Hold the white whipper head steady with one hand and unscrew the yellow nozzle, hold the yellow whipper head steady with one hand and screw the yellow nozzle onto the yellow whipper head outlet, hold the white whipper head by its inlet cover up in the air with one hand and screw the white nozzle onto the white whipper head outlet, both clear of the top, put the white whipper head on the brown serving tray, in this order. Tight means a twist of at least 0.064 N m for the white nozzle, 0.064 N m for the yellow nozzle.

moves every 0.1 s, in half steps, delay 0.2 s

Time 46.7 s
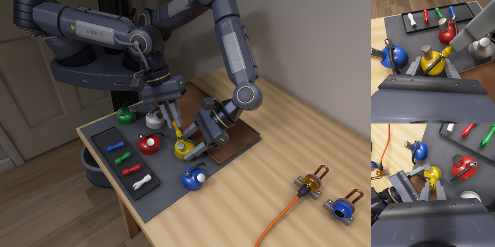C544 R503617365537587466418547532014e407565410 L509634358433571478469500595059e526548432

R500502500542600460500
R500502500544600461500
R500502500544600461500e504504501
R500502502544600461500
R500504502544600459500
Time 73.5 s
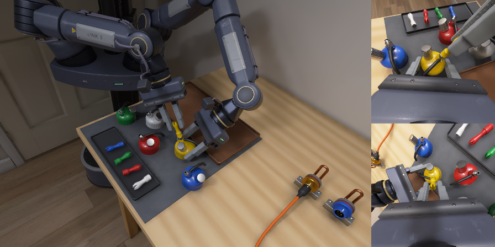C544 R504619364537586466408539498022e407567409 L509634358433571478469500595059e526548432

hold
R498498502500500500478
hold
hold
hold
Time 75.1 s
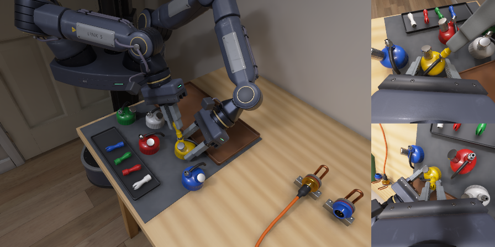C544 R504618364537587466428550549014e407567409 L509634358433571478469500595059e526548432

R498498502542598460500e502498500
R498498502541598462500
R498498502539598462500
R500498502539600462500
R498498502542600460500e505496503
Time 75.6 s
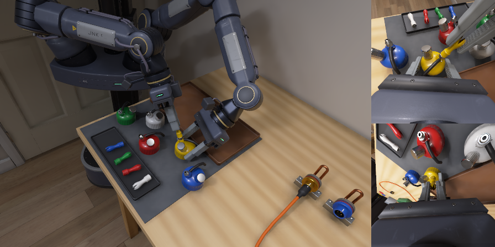C544 R504619364537587467514530594014e408565410 L509634358433571478469500595059e526548432

R498498502542600460500
R498498502541598462500
R498498502541600462500e505498503
R498498502541598462500
R498498502541598462500
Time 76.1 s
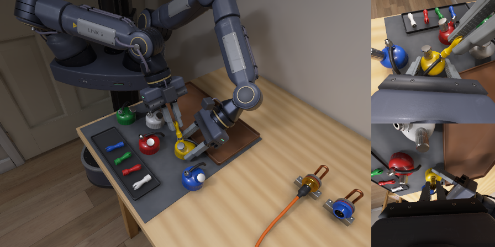C544 R504619364536587467587482546014e409562412 L509634358433571478469500595059e526548432

R498498502541598462500
R498498502541600462500
R498498502541600462500e505496505
R498498502541600462500
R498500502541598462500
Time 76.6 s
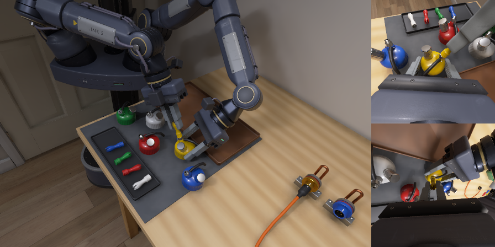C544 R504619364537587467574451454014e410560413 L509634358433571478469500595059e526548432

R498500502539596464500
R498500502534580469500
R498498502524558477500e504498501
R500498502513532487500
R500498502505512495500
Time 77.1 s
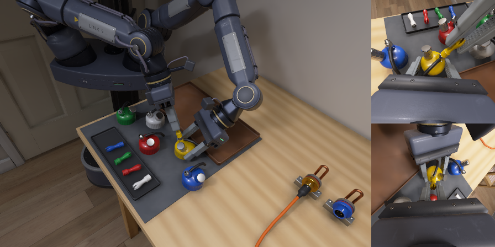C544 R504619364537587467495466406015e411557416 L509634358433571478470500595059e526548432

hold
hold
R498498502500500500510
R498498502500500500508
hold
hold
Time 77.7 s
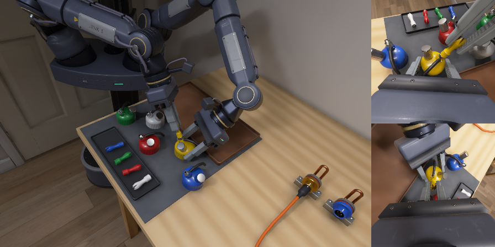C544 R504619364537587467480473406014e411557416 L509634358432570478470500595059e526548432

hold
hold
R499498504492484506500
R497498503480454518500
R498498502469426528500
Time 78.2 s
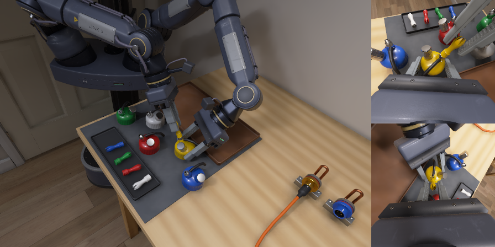C544 R504619364537587467481472406022e411557416 L509634358433571478469500595059e526548432

R498498502461410534500
R498500502459402538500e496518489
R497500503459402538500
R498498502459402538500
R498496502457402537500
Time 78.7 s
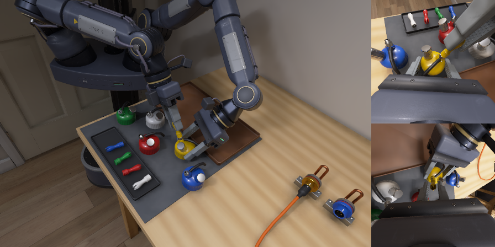C544 R504619364537587467556451433022e410559414 L509634358433571478469500595059e526548432

R498498502457400537500e498516489
R498498502456400539500
R498500502459402538500
R498498502458400540500
R498498502458402540500e501514494
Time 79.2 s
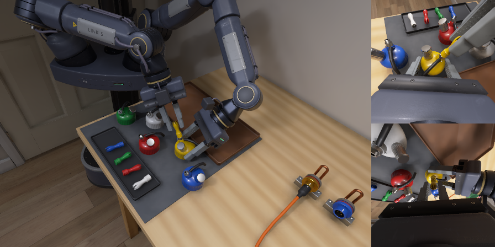C544 R504619364537587466593470523022e409562412 L509634358433571478469500595059e526548432

R499498504456400539500
R498498502457402537500
R498498502459402538500
R498498502459404536500e500514492
R498498502464414533500
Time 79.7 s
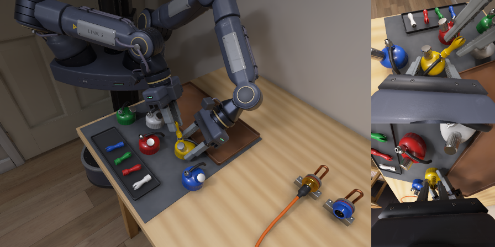C544 R504619364537587466539519590022e408564411 L509634358433571478469500595059e526548432

R498498502472436524500
R500498502487470511500
R497498503495492503500
R497498503
R498498502500500500478
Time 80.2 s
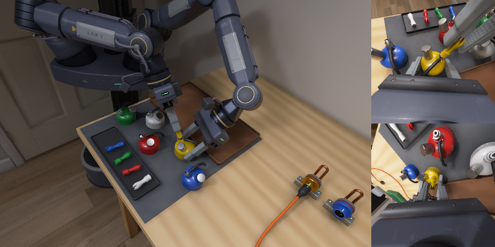C544 R504619364537587466482542589022e408566410 L509634358433571478469500595059e526548432

hold
hold
hold
hold
hold
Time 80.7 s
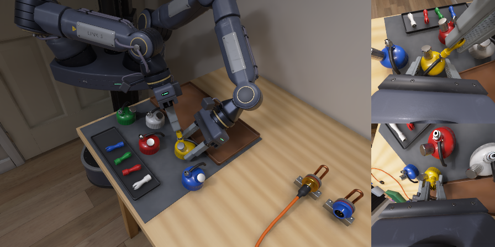C544 R504619364537587466481543589015e408565410 L509634358433571478469500595059e526548432

R498498502503508497500
R498498502508520492500
R498498502518542484500
R500498502529570472500e504500501
R498498502539592466500
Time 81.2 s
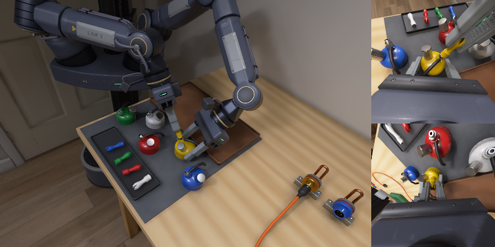C544 R503619364537587466492539592015e408565410 L509634358433571478470500595059e526548432

R498498502542600460500
R498498502542600460500e503496503
R498498502544600461500
R498498502544600461500
R498498502542602460500
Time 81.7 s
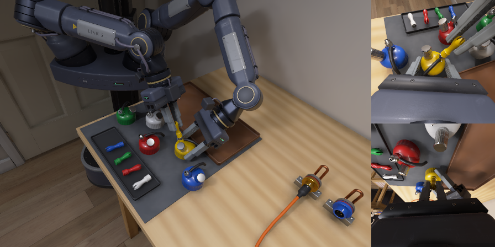C544 R504619364537587466570498571015e408563411 L509634358433571478470500595059e526548432

R498498502541600462500e505496505
R498498502544600461500
R498498502544600461500
R498498502542600460500
R498498502542600460500e503494505
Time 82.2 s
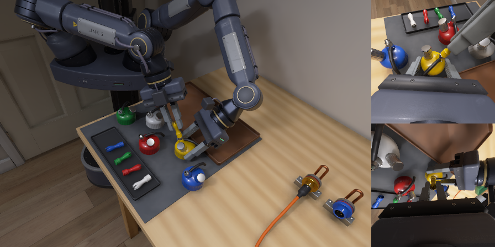C544 R504619364537587467588456482015e409562412 L509634358433571478470500595059e526548432

R499498504541600462500
R498498502541600462500
R500498502542598460500e505494505
R498498502537584465500
R498498502526558477500
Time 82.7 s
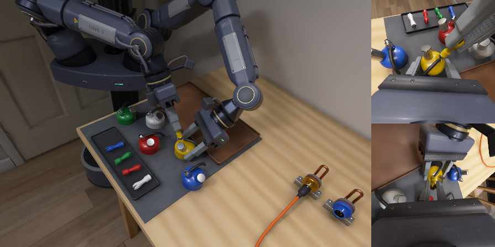C544 R504619364537587467519458411015e410558415 L509634358432570478470500595059e526548432

R500498502513534487500
R500498502
hold
R498498502500500500500
hold
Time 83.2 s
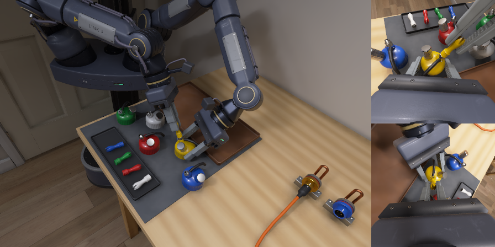C544 R504619364537587467479473406014e411557416 L509634358432570478470500595059e526549432

hold
R498498502500500500514 L498498502498500498511
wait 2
L498498502500500500500
hold
L500498502
R497494505 L503494505
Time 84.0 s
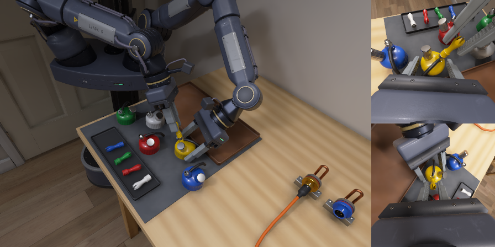C544 R504619364537587467479473406029e411557416 L509634358433571478470500595070e526548432

R494486507 L511486507
R490476510 L521474509
R485468513 L532462511
R476464513498494500500 L536454512
R467460509494482499500 L535450510501498496500
